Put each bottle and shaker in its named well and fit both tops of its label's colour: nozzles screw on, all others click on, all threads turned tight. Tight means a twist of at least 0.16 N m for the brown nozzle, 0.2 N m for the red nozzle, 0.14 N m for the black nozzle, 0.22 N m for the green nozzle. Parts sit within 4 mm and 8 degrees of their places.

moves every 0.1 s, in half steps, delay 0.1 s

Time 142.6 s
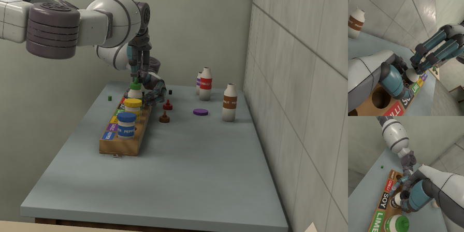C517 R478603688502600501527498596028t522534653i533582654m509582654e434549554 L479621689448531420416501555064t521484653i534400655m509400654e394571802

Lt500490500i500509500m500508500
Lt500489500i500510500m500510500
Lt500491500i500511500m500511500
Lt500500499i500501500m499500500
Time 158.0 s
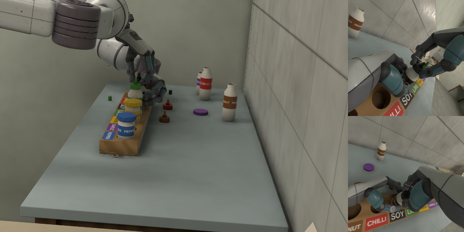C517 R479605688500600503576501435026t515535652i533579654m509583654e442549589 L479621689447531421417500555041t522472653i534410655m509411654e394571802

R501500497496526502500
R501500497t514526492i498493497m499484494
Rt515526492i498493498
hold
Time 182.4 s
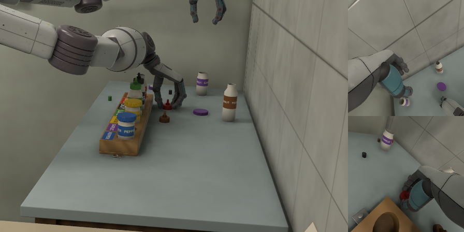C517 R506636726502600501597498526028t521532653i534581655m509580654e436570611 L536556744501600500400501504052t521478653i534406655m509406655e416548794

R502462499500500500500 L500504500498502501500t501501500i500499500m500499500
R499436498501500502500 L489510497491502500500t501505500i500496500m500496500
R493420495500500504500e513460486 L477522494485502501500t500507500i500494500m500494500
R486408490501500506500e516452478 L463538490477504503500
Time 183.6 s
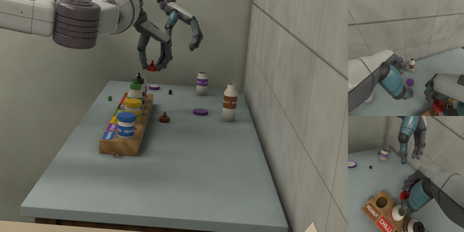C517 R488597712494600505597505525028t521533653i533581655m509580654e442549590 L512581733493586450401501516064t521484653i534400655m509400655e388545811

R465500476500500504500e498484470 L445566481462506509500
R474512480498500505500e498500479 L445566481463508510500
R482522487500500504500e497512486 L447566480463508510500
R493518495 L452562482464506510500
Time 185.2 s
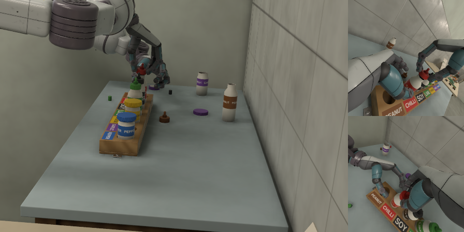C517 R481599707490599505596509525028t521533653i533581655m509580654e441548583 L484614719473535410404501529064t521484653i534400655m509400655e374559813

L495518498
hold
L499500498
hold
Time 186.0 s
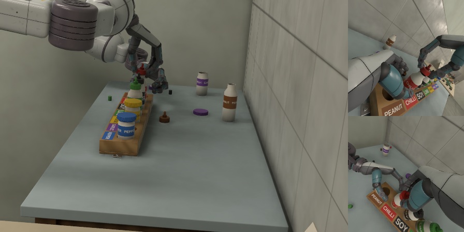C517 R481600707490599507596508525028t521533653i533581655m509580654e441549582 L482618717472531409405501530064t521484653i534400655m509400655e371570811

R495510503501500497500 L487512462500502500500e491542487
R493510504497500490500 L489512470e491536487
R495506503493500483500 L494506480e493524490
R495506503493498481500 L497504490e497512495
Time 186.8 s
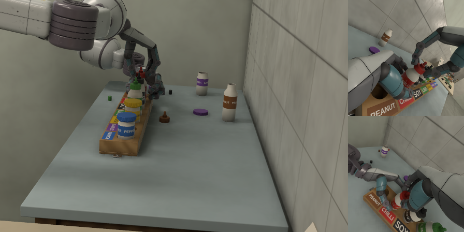C517 R479603708503600504597496525027t520533653i534580654m509580654e441549583 L480621709471531409405501531064t521484653i534400655m509400655e369581807

Lt500497500i500502500m500502500
Lt500493500i500506500m500506500
Lt500490500i500509500m500509500
Lt500489500i500511500m500511500
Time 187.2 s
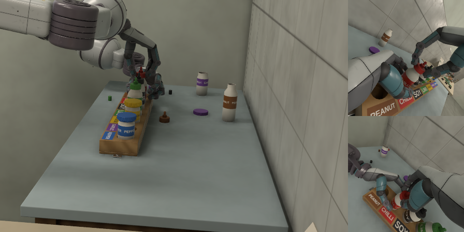C517 R480603707503600504597496525027t521533653i534581654m509580654e441549583 L480621709471531409405501531057t521480653i534403655m509403655e369581807

Lt500499500i500503500m500503500
Lt500498499i500501499m500500499
Lt500494499i499501499m500501499
Lt501490498i499504499m500504498
Lm500504499
L500500500t501490498i500506499m500506499
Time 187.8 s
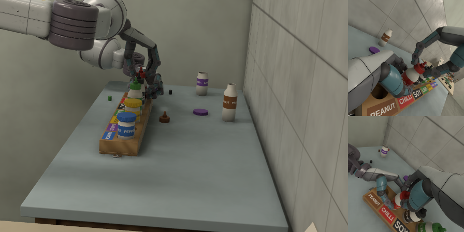C517 R480603707503600504597496525027t521533653i534581654m509580654e441549583 L480621709471531409405501531044t521474653i533410654m509409654e369581807

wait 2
R500500500500502500500 Lt501490499
R500500500500516500500t501514497i499493498m499493498 Lt501488498i499506499m500506498
R500502500500536500500 Lt501487498
R499502503500558500500e505508561 Li499507499m500507499
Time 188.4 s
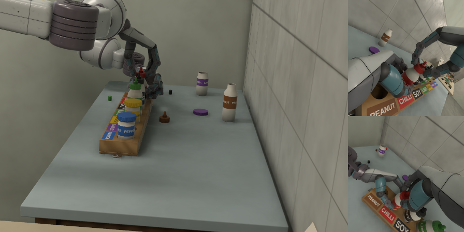C517 R480603707503600504598496517027t521533653i534581654m509580654e441549584 L480621709471531410405501531043t522474653i533411654m509410654e369581807

R500502504498574501500
R500502504497582499500e502512598
R499502503497584499500e502486598
R499502503497584499500e502458598
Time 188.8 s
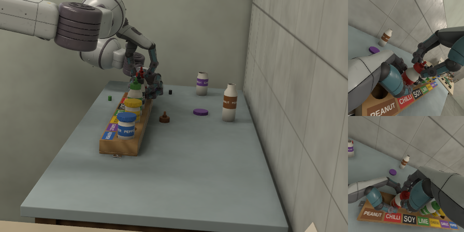C517 R480603708504600502593497464027t521533653i534580654m508580654e441552599 L480621709471531410405501531043t522474653i533411654m509410655e369581807

R501502502497580499500t502511498i499495499m500495499e499456593
R501500502497566499500t501504500i500498500m500498500e495466577
R501500502498550501500t500499500i500501500m500501500e496462556
R500500500498528501500
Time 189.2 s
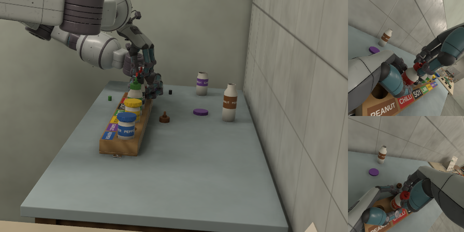C517 R480603708505600499563496422028t521532653i534580654m508581655e441545616 L480621709471531410405501531043t521474653i533411654m509410655e369581807

Ri500501500m500501500
Rt501500500i500501500m500501500
Rt501497500i500504500m500503500
Rt501494500i500508500m500508500
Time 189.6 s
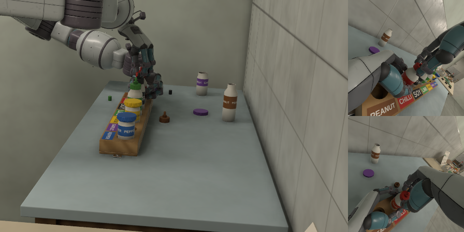C517 R480603708505600498557496418031t520530653i535582654m509582655e440541620 L480621709471531410405501531043t522474653i533411654m509410655e369581807

Ri499506500m500507500
Rt500498500i499504500
hold
R500500500500486500500 Lt501478495i499510498m499511496
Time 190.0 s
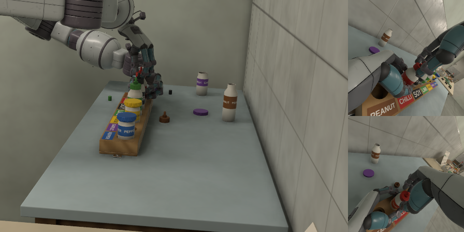C517 R480603708505600498557496418043t521525653i534589654m509590655e440541620 L480621709471531409405501531043t522474653i533411654m509410655e369581807

R500500500500464500500e507476465 Lt502474494i499512498m499513496
R501498497501436502500t500501500 Lt502473494i499513498
R501498497501410502500e510490407
R499498498502396504500e504532383 Li499513497
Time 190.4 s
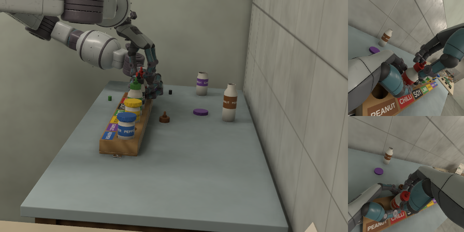C517 R480603708504600499581496441043t521526653i534589654m509590655e442537614 L480621709471531409405501531042t522473653i533412655m509411654e369581807

R499498498502390504500
R501498497501390502500
R501498497503390501500 Lt501475494i499512497
R499498498504398503500e488500403
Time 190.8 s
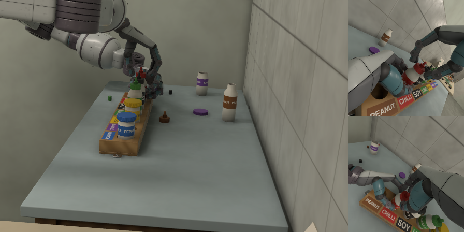C517 R480602708502600500600498507042t521527653i534589654m509590655e443540590 L480621709471531409405501531042t521473653i534412655m509411654e369581807

R501498497504408503500
R502498499504416503500e491494448
R502502499502426504500e495468469
R503500501501434502500e499456485
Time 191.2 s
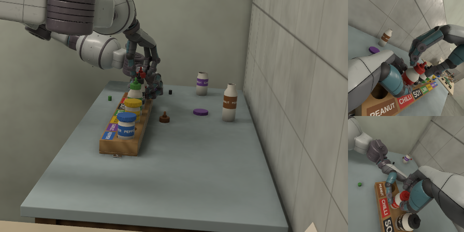C517 R479603707500600501567499574042t521527653i534589654m509590655e441539575 L480621709471531409405501531042t521473653i534412654m509411654e369581807

R501500502503438501500e500472496
R501502502501440502500
R504500500501440502500
R502504499501438502500
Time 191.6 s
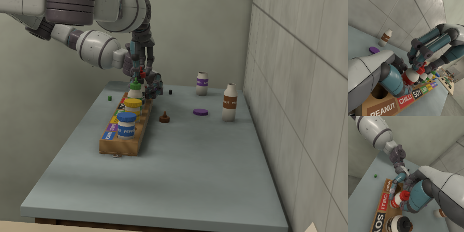C517 R480602708500600500527500596042t521527653i534589654m509590655e441534574 L480621709471531409405501531042t521473653i534412654m509411654e369581807

R500504500501436502500
R501502502498432501500e504546547
R501502502498424501500
R499502503498422501500t500502500i500499500m500497500e506526576
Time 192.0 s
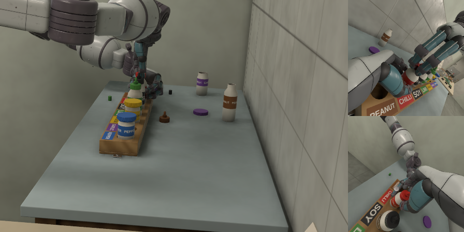C517 R480603707500600500479500598042t521527653i534589654m509590655e441545580 L480621709471531410405501531042t521473653i534412654m509411654e369581807

R499504503498430501500t500506500i500495500m500494500
R501502502497446499500t500509500i500492500m501491500
R498502501497470499500t500511500i500490500m501489500 Lt502476494
Rt500499500i500496500m500494500
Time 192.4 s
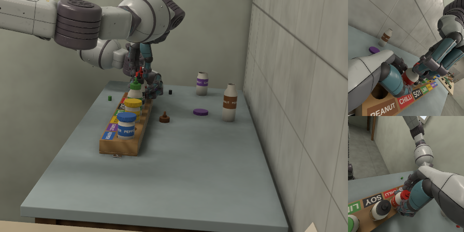C517 R480604708500600500440500580033t521531653i534585654m509584655e442550594 L480621709471531409405501531042t521473653i534412654m509411654e369581807

Rt500501499i500501500m500499499
R502500499498506501500t501512497i499497499m499495497
R502500499498524501500t502524494i499491498m499491496e500492475
R500500500500546500500t502529492i498488497m499487495
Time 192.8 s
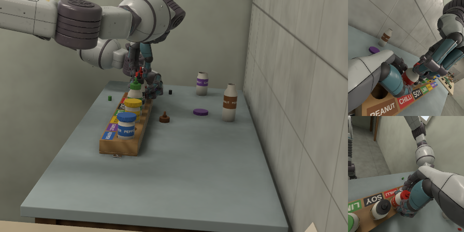C517 R480604708500600499439501580028t522533653i533582654m509581655e442550595 L480621709471531409405501531042t521473653i534412654m509411654e369581807

R499500498500564500500t502527492e497478429
R499500498500576500500t502527491i498487496m500485494e495456426
R500500500502578499500e496440437
R500500500502570499500
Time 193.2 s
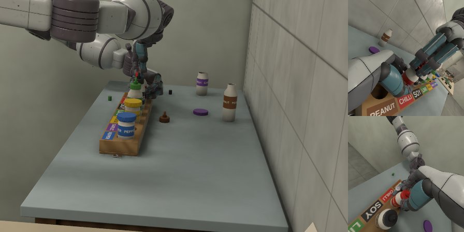C517 R480604707500600498483502599026t521535653i533581654m509581655e442544583 L480621709471531409405501531042t521473653i534412654m509411654e369581807

R500502500502564499500
R500500500502562499500e498428483
R500500500502560499500e498440492
R500500500502558499500e499490494
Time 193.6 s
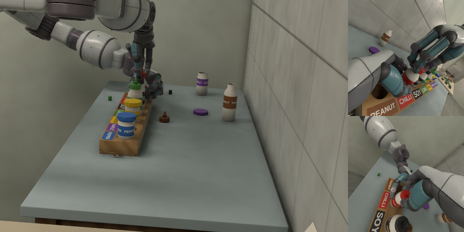C517 R480604708499600499530501595026t521535653i534581654m509581655e441530576 L480621709471531409405501531042t521473653i534412654m509411654e369581807

R500500500500558500500e500540496 L500500500
R500502500500566500500e500578500
R501502502499580498500e498606514
R501502502499590498500e501586540
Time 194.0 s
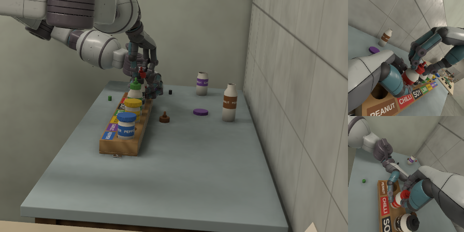C517 R480604708499600500569501572026t521535653i534581654m509581654e441536575 L480621709471531410405501531042t521473653i534412654m509411654e369581807

R503500501497600499500 L500500500500500500500
R501500502497604499500
R501502502497608499500e509508604 Lt502475494
R500502500496608500500e506492612
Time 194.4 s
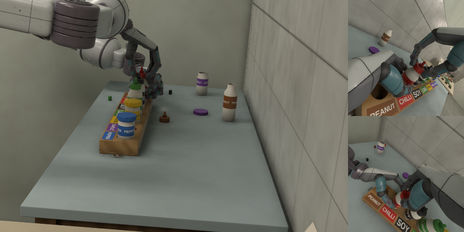C517 R480604708498600502600501507026t521534653i534581654m509581654e441548587 L480621709471531410405501531042t522473653i534412654m509411654e369580807

R500500500496608500500e502496616
R498500501496602500500t502519495i499491498m499490497e497486607 L498500501
R498502501496582500500t500506499i500497499m500497499e496476588
R500500500496560500500t500499500i500501500m500501500e496466565
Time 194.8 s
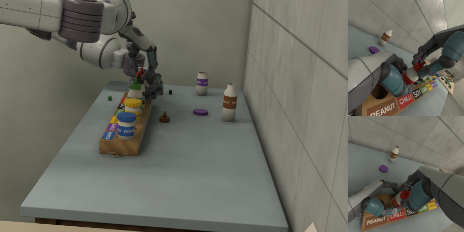C517 R480604708500600503578502437027t521534653i534581654m509581654e441548608 L480621709471531410405501531042t522473653i534411654m509411654e369581807

R499502498496532502500
Ri500502500m500501500
Rt501501500i500502500m500501500
R499500498498500501500t501498500i500504500m500504500
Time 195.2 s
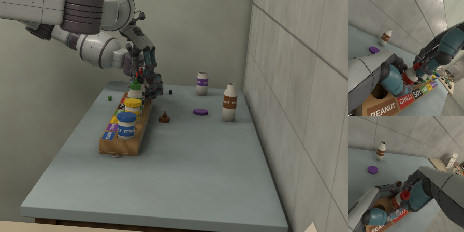C517 R480604707500600501564501423031t520531653i534582654m509583655e441544616 L480621709471531410405501531042t522473653i534411654m509411654e369580807

Rt501495500i500507500m500508500
Rt501494499m500506500
hold
Rt500499500i500501500
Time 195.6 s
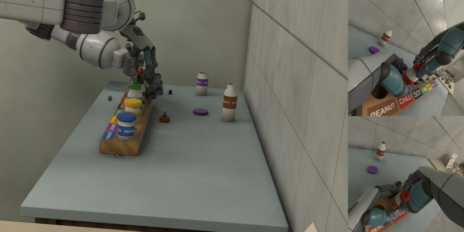C517 R480604707500600501564501423041t521527653i534588654m509589655e441544617 L480621709471531410405501531042t522473653i534412654m509411654e369580807

R500498500500484500500
R501498502500462500500
R500498500500436500500t500501500e509468439
R499498498501412502500
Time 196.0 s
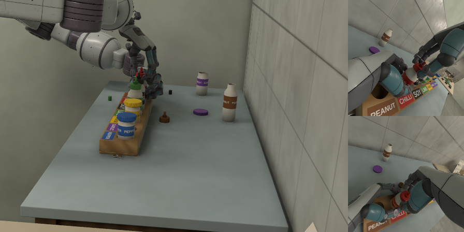C517 R480604708499600500577501436043t521526653i534589654m509589655e441542614 L480621709471531410405501531042t522473653i534412654m509411654e369580807

R499496498503396501500e504504392
R499496498503392501500
R499498498503392501500
R500496500503394501500e490494399
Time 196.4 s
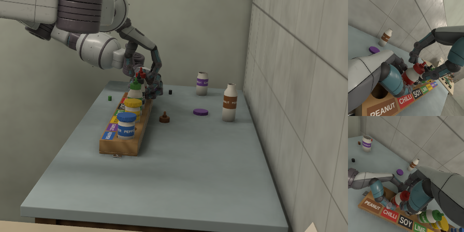C517 R480603708499600499600501505043t521526653i534589654m509589655e443541594 L480621709471531410405501531042t522473653i534412654m509411654e369581807

R500498500503400501500
R500496500504410500500e489498436
R500500500505418502500
R502500499504424503500
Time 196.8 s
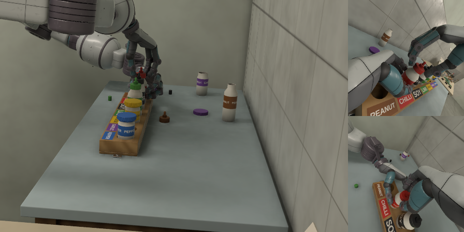C517 R480603708500600498573501569043t521526653i534589654m509590655e441539578 L480621709471531410405501531042t522473653i534412654m509411654e369580807

R502502499504430503500
R502500499504434503500
R500502500501434502500
R499502503501434502500
